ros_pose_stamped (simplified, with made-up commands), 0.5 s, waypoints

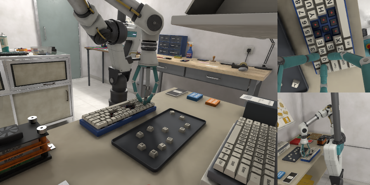R 422 -256 48, 1 0 -100, -68 73 0, 20, tips 0 -17 199, 14 8 199, -14 8 200. Base. Camera 802 -766 300, -60 73 -33, 76 65 7
pose: {position: {x: 0.4216, y: -0.2560, z: 0.0485}, orientation: {x: -0.368, y: 0.930, z: -0.001, w: 0.003}}
gripper: {position: 0.0196}
thumb: {thumb_x: 0.0000, thumb_y: -0.0167, thumb_z: 0.1994}
index: {index_x: 0.0140, index_y: 0.0080, index_z: 0.1994}
middle: {middle_x: -0.0136, middle_y: 0.0078, middle_z: 0.1998}
base: {forward: 0.0000, left: 0.0000, turn_left: 0.000}

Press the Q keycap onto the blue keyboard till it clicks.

pose: {position: {x: 0.4216, y: -0.2561, z: 0.0524}, orientation: {x: -0.371, y: 0.929, z: -0.004, w: 0.006}}
gripper: {position: 0.0235}
thumb: {thumb_x: 0.0000, thumb_y: -0.0180, thumb_z: 0.1995}
index: {index_x: 0.0151, index_y: 0.0084, index_z: 0.1994}
middle: {middle_x: -0.0161, middle_y: 0.0094, middle_z: 0.1998}
base: {forward: 0.0000, left: 0.0005, turn_left: 0.000}
